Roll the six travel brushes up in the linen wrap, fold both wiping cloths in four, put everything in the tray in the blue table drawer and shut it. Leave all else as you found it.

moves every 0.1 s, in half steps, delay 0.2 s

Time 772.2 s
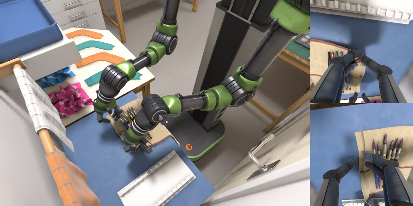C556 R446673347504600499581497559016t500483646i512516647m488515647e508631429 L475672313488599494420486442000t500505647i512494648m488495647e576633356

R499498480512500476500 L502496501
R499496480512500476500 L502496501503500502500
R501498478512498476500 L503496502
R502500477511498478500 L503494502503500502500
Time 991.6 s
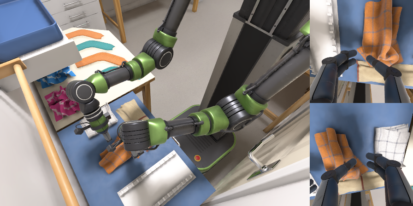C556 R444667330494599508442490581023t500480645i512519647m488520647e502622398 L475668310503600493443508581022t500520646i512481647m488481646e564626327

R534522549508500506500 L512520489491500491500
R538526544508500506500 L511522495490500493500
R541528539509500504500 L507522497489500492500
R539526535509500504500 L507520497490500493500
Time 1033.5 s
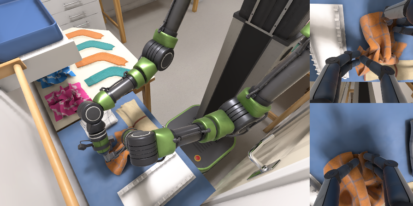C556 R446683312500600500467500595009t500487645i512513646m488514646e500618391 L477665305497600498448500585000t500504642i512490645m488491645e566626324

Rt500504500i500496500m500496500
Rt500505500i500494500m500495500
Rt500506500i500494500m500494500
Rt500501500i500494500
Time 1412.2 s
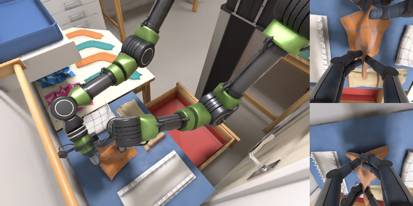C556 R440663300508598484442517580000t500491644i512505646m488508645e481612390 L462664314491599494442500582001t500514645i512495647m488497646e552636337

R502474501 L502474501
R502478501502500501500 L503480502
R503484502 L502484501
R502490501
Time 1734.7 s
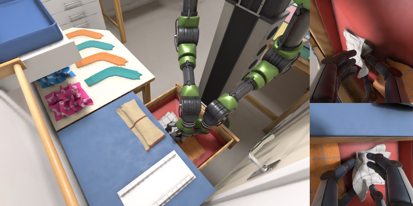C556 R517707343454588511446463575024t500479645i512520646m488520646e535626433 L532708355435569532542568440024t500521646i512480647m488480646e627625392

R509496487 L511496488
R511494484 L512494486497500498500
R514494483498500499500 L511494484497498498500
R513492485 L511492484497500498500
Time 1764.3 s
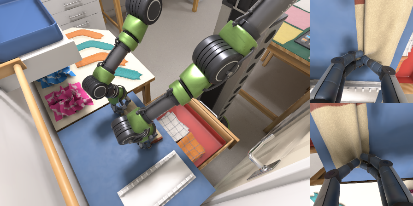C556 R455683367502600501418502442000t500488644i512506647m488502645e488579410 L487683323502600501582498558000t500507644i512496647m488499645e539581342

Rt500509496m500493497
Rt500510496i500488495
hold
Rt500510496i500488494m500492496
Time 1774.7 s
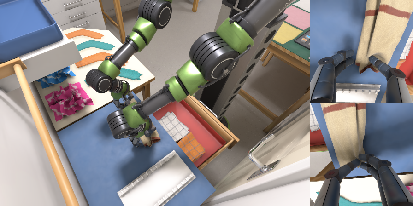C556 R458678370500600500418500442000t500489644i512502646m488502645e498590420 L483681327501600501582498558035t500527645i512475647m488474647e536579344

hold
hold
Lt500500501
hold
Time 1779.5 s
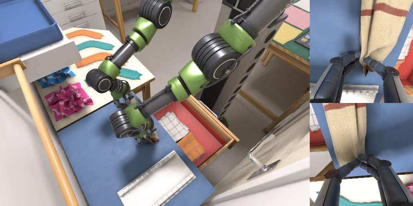C556 R458678370500600500418500442000t500489644i512502646m488502645e498589420 L485682328501600501582498558000t500512643i512496646m488496646e538582345

R505496503i500487494 L508484506t500494498i500506497m500507497
R507494505498500503500 L510480507499500502500t500493497i500507497m500508496
R508494506497500505500 L511480508497500505500
R508494506495500507500 L513482509495500507500t500495498i500505498m500506497
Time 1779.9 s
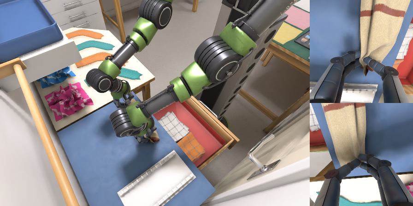C556 R458677370499600499418499442000t500489643i512502646m488501645e499591421 L486680329501600501582498558000t500512644i512496646m488497646e543586347

R510492507494500508500 L515484510493500510500
R510492507494500508500 L516484511493500510500
R510490507494500508500 L516486511492500511500
R510492507495500507500 L516488509493500510500
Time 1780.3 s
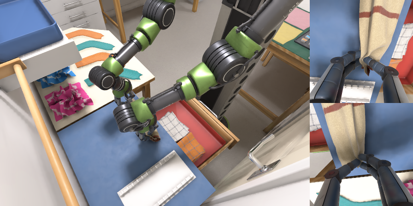C556 R460677371496600497419495442000t500489643i512502646m488501645e502593424 L487677330498600498582503558000t500512644i512496646m488497646e550591350

R510494507495500507500 L514490508494500508500
R507496505 L510492507495500507500
hold
L503498502
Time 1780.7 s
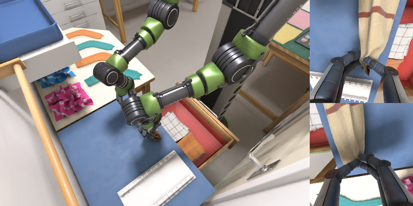C556 R461675372491599493419489443000t500489643i512502646m488501645e507596429 L490675332491599494581511558000t500512644i512496646m488497646e560596354

R502498501
hold
hold
hold
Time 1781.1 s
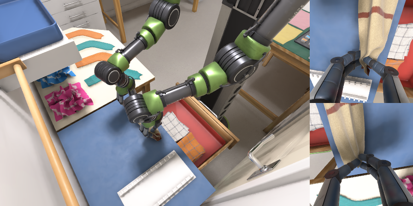C556 R461675372490599493419488443000t500489643i512502646m488501645e507596429 L490675332490599493581512557000t500512644i512496646m488497646e561596355

hold
hold
L500500500
hold
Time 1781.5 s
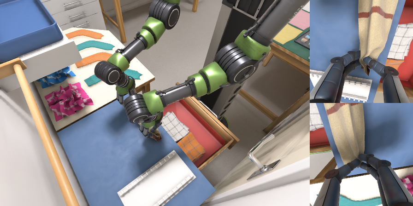C556 R461675372490599493419488443000t500489643i512502646m488501645e507597430 L490675332490599493581512557000t500512644i512496646m488497646e561597355

hold
hold
hold
R502496501499500502500t500515493i500487493m500487494 L502496501t500494498
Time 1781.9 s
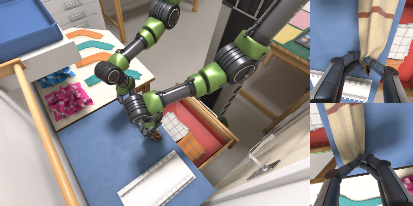C556 R461675372490599493419488443000t500489643i512502646m488501645e507597429 L490675332490599493581512557000t500512644i512496646m488497646e560596355

R503492502498500503500t500516492i500486492m500487493 L503492502498500503500
R505488503497500505500m500486493 L505488503497500505500i500506497
R507484505495500507500 L507484505495500507500
R508482506494500508500 L508482506494500508500
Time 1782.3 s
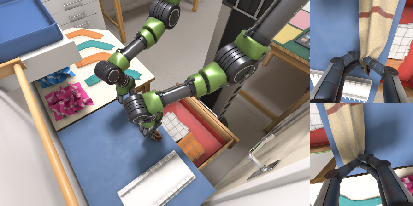C556 R461674372489599492419487443000t500489643i512502646m488501645e508597431 L490674332489599492581514557000t500512644i512496646m488497646e562597355

R507482505493500510500 L507480505494500508500m500507497
R507482505493500510500 L507480505494500508500
R507480505494500508500 L507480505494500508500
R507480505494500508500 L507480505494500508500
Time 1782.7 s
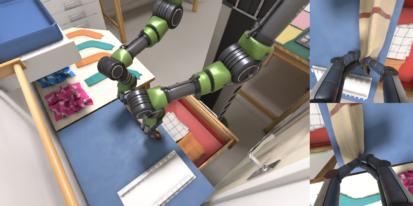C556 R462672372485598489420482443000t500489643i512502646m488501645e511599434 L491672332485598489580518557000t500512644i512496646m488497646e566599357

R505478503494500508500 L507480505494500508500
R507480505495500507500 L505480503494500508500
R505482503495500507500 L505482503495500507500
R505486503497500505500 L503486502497500505500
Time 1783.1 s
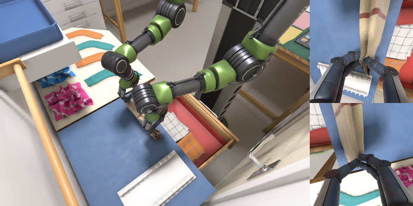C556 R463668373480597485421475444000t500489643i512502646m488501645e515600438 L491668333480597486579524556000t500512644i512496646m488497646e570600359

R503490502 L505490503498500503500
R502494501499500502500
R502496501 L502496501
hold
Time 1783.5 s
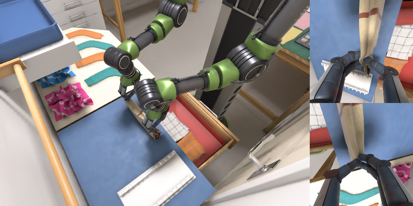C556 R463666373477596483422471445000t500489643i512502646m488501645e517601440 L492665333477596483578529555000t500512644i512496646m488497646e573601360

hold
hold
hold
hold
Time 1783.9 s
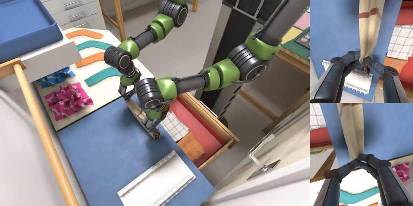C556 R463665373477596483422471445000t500489643i512502646m488501645e517601440 L492665333476596483578529555000t500512644i512496646m488497646e573601360

hold
hold
hold
hold
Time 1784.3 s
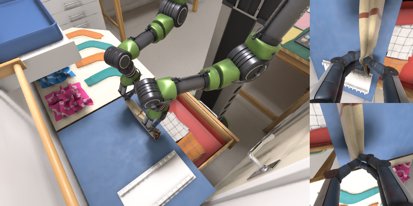C556 R463665373477596483422471445000t500489643i512502646m488501645e517601440 L492665333476596483578529555000t500512644i512496646m488497646e573601360

R502496501499500502500 L502496501499500502500
R502494501 L502494501
R503490502498500503500 L503490502498500503500
R503488502497500505500 L503488502497500505500
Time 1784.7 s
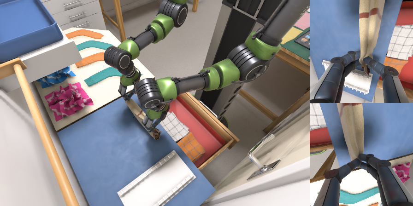C556 R463665373476596483422471445000t500489643i512502646m488501645e517601440 L492665333476596483578529555000t500512644i512496646m488497646e573601360

R503484502495500507500 L503486502495500507500
R503484502495500507500 L503484502495500507500
R503482502495500507500 L503482502495500507500
R503484502495500507500 L503482502495500507500
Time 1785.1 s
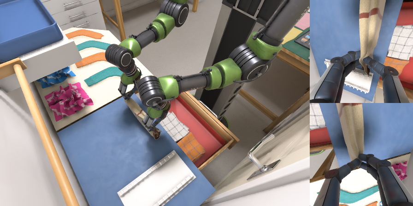C556 R463663373474595481423468445000t500489643i512502646m488501645e519602442 L492663333474595481577532555000t500512644i512496646m488497646e575602361

R503484502 L503484502497500505500
R503486502497500505500 L503486502497500505500
R502486501497500505500 L504488501497500505500
R502490501 L502490501
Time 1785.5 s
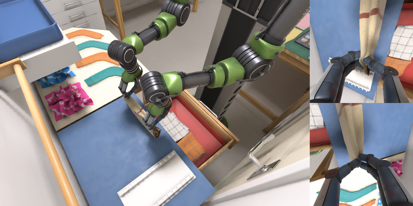C556 R464660374470593478424463446000t500489643i512502646m488501645e521602444 L492660334470593479576537554000t500512644i512496646m488497646e578602362

L502494501
hold
hold
hold
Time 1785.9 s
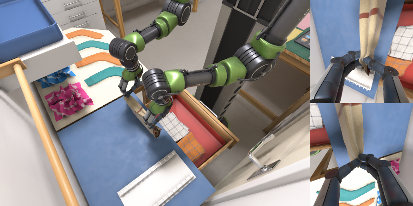C556 R464659374469592477425461447000t500489643i512502646m488501645e521603445 L492659334468592478575539553000t500512644i512496646m488497646e579602362

hold
hold
hold
hold
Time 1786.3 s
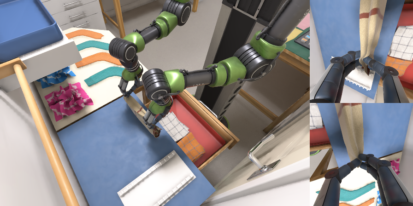C556 R464659373469592477425461447000t500489643i512502646m488501645e521603445 L492659334468592478575539553000t500512644i512496646m488497646e579602362

hold
hold
hold
hold
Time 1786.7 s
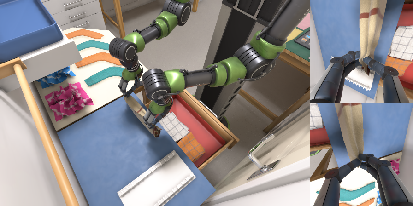C556 R464659374469592477425461447000t500489643i512502646m488501645e521603445 L492659334468592478575539553000t500512644i512496646m488497646e579602362

hold
hold
hold
R508498503 L509498501
R515498503499500502500 L516498501499500502500
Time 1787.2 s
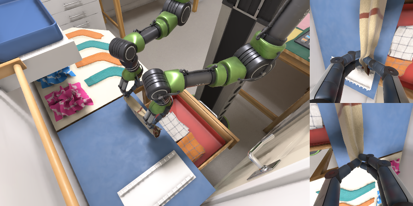C556 R464659374469592477425461447000t500489643i512502646m488501645e521603445 L492659334468592478575539553000t500512644i512496646m488497646e579602362

R529498503 L528498502
R538500505498500503500 L538498505498500503500
R544500504 L545498505
R548500504498500503500 L548500504498500503500
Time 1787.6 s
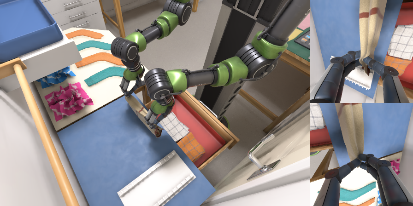C556 R467659374468592477425461447000t500489643i512502646m488501645e524603447 L495659334468592477575540553000t500512644i512496646m488497646e584603364

R549500503 L548500504
R550502506 L548502504
R548502504 L548502504
R549502507 L550504506
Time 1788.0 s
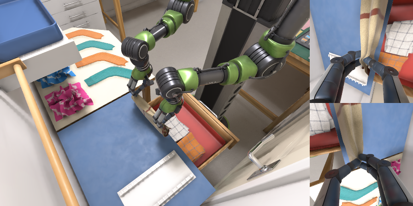C556 R475659374466591476426459447000t500489643i512502646m488501645e528604452 L504659335466591476574541553000t500512644i512496646m488497646e592604366

R550502506 L550502506
R549504507501500498500 L549502507
R549504507 L549504507501500498500
R547504506 L549506507
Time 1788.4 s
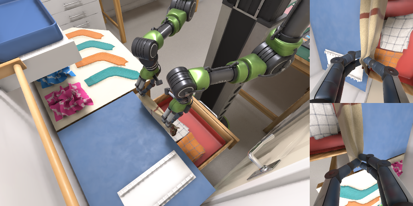C556 R483660375466591476426459447000t500489643i512502646m488501645e530604455 L511660335466591476574541553000t500512644i512496646m488497646e599604369

R548506509502500497500 L549508507502498497500
R546510508 L548510509501500496500
R546512511503498495500 L546512511502500494500
R545514512502500494500 L544514511503500495500
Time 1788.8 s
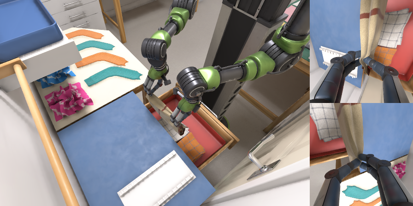C556 R491661376467591477425460447000t500489643i512502646m488501645e532604459 L520661336467591477574540553000t500512644i512496646m488497646e606603371

R544516511502500494500 L544516511503500495500
R542518513503500495500 L542516513503500495500
R542518513505500493500 L544518514505500493500
R544518514505500493500 L542518513505500493500
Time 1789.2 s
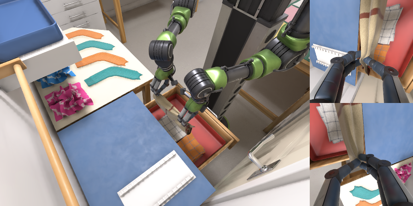C556 R500664378470593479424463446000t500489643i512502646m488501645e533604462 L529664338470593479576536554000t500512644i512496646m488497646e612602375

R542520513505500493500 L544520514505500493500
R541522514505500493500 L541520514505500493500
R538522515506500492500 L540524516505500493500
R537524516504500491500 L537524516506500492500
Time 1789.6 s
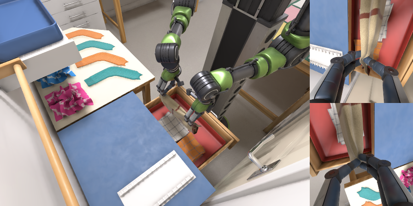C556 R507667380473594481423467445000t500489643i512502646m488501645e533604464 L536667340473595481577532555000t500512644i512496646m488497646e615601376

R535526517505500489500 L535526517507500490500
R532530520507500490500 L532528517507500490500
R531530519508500489500 L531532519507500490500
R531532519508500489500 L531532519508500489500
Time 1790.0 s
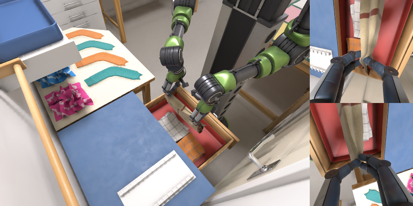C556 R514672383478596484421473444000t500489643i512502646m488501645e533603465 L543671343478596485579527556000t500512644i512496646m488497646e618600378

R529532518506500487500 L528532520508500489500
R526534518508500489500 L526532518508500489500
R525536517508500489500 L523536516508500489500
R520538514508500489500 L521538515508500489500
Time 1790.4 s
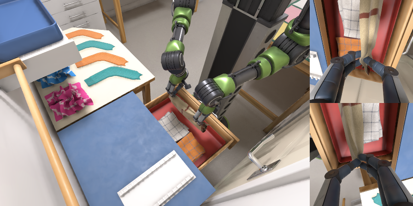C556 R519678387485598489420481443000t500489643i512502646m488501645e533604465 L548678347485598489580519557000t500512644i512496646m488497646e619600378

R518538513506500487500 L518538513508500489500
R515536510506500487500 L515536510508500489500
R511530508506500492500 L510528507506500492500
R508520506505500493500 L508520506505500493500
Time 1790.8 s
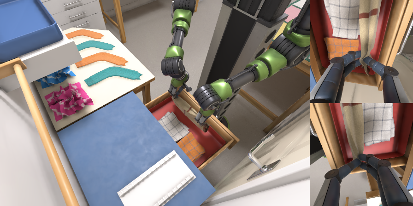C556 R523685389492599494419490443000t500489643i512502646m488501645e532604463 L552685350492600494581510558000t500512644i512496646m488497646e617601377

R504510505 L507512505
L503504502
R502500501
hold
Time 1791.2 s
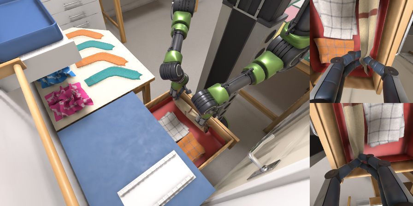C556 R525689391496600497418496442000t500489643i512502646m488501645e532604461 L554689351497600498581504558000t500512644i512496646m488497646e614601376

hold
hold
hold
hold
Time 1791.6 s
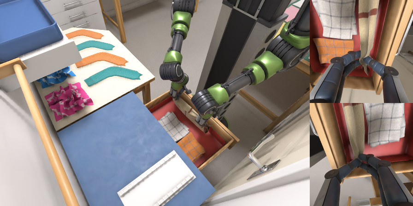C556 R525689391497600497418496442000t500489643i512502646m488501645e532604461 L554689351497600498581504558000t500512644i512496646m488497646e614601376

L500500500
hold
hold
hold
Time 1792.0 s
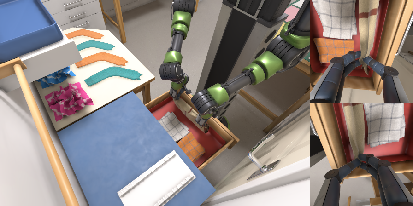C556 R525689391497600497418496442000t500489643i512502646m488501645e532604461 L554689350497600498581504558000t500512644i512496646m488497646e614601376

R500502503 L500502503
R500506503 L500504503
R502510501501500498500 L502510501
R502514501 L502514501501500498500
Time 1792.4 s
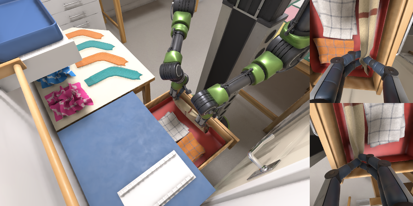C556 R525689391497600497418496442000t500489643i512502646m488501645e532604461 L554689351497600498581504558000t500512644i512496646m488497646e614602376

R502516501501500498500 L502518501
R500518503501500498500 L502518501501500498500
R502520501 L503518502501500498500
R502520501501500498500 L502518501501500498500
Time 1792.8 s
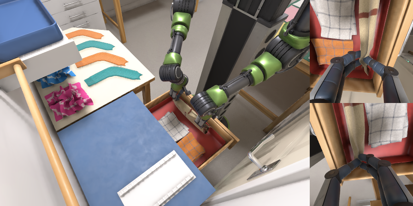C556 R525692391498600498418497442000t500489643i512502646m488501645e531604459 L554692351497600498581503558000t500512644i512496646m488497646e612602375

R502520501501500498500 L502518501501500498500
R502518501501500498500 L500518503501500498500
R500518503501500498500 L502518501
R500516503501500498500 L502518501501500498500
